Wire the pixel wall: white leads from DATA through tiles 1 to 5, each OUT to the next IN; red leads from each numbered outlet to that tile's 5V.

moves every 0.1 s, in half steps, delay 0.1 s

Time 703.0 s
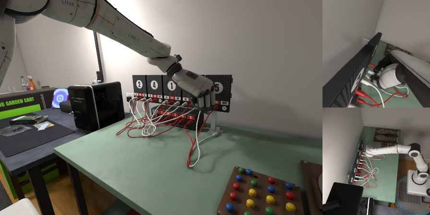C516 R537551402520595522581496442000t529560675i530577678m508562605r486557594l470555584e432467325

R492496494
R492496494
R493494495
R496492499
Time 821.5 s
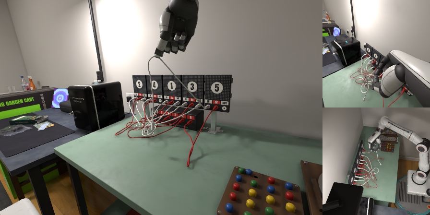C516 R494498388458590504511501599000t525557656i526574658m509564589r485561579l469559572e429461305

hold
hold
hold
R490504493501498498500
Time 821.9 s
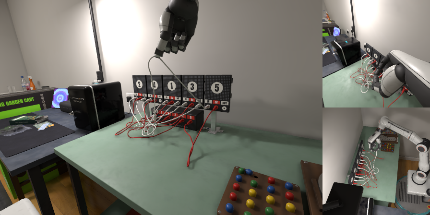C516 R494498388458590504511501599000t525557656i526574658m509564589r485561579l469559572e429461305

R484514484501496498500
R479524475501496498500
R476532468501494498500
R476536465500494500500
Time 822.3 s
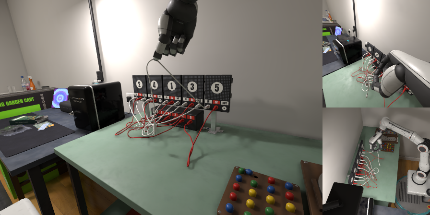C516 R492500385458591504509500600000t525557656i526574657m509564589r485561579l469559572e427460303

R477538464500494500500
R477538466498492499500
R479536468498494499500
R482534470498496499500
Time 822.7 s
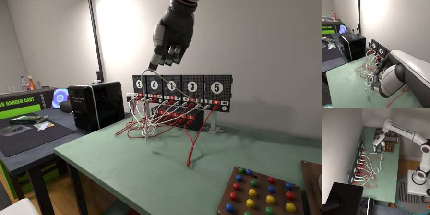C516 R487509377458591502504499600000t525556656i526574657m509564589r485561579l469559572e422459299

R484530474
R488530479
R488530479
R488530479
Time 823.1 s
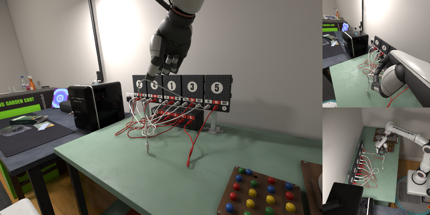C516 R485515372459591501502500600000t525557656i526574657m509564589r485561579l469559572e418458297

R491532479
R495536479
R498540482500502500500
R503548482500506500500
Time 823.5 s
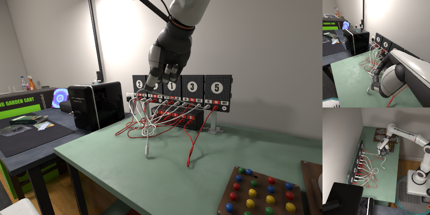C516 R484522368458591501502500600000t525556656i526574657m509564589r485561579l469559572e416458296

R508552481
R510552483498506499500
R512552484498506499500t501514492i503486491
R510554485500506497500t501515491i503485490
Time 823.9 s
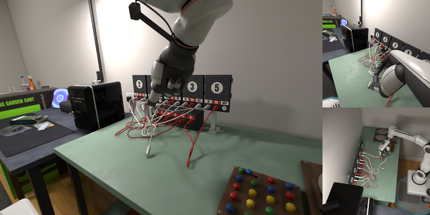C516 R486533363458591503506500600000t525556656i526574657m509564589r485561579l469559572e417458296

R512554484500506497500t501514492i503486491
R515550486498506499500t501515491i503485490
R520550490500506500500t501514492i502486491
R525548493501506498500t501515492i503485491
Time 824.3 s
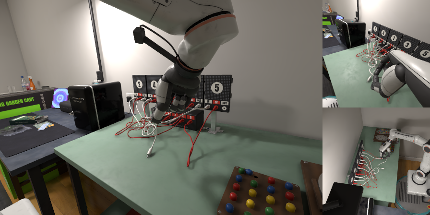C516 R489543360458591504510500600000t526556655i527574657m509564589r485561579l469559572e420458296

R526548494500506497500t501511494i503488493
R528546495500506497500t501512493
R528546495498506499500t500514492i501486491
R529546494498506499500t498516491i497485490
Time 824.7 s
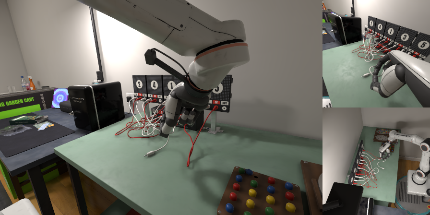C516 R495554358459591507515499599000t529556656i532573658m509564589r485561579l469559572e426459298

R528544495500506497500
R522536496
R514524498500502497500i501484490
R506512499t500514492i501486491
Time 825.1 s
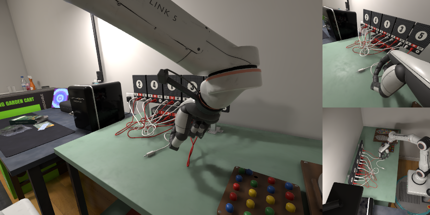C516 R501563357459591508518500598000t526556655i529574657m509564589r485561579l469559572e434461299

R500504500t500510495i501490494r500501499
Rt500508496i501492495
R497500500500502500500
hold
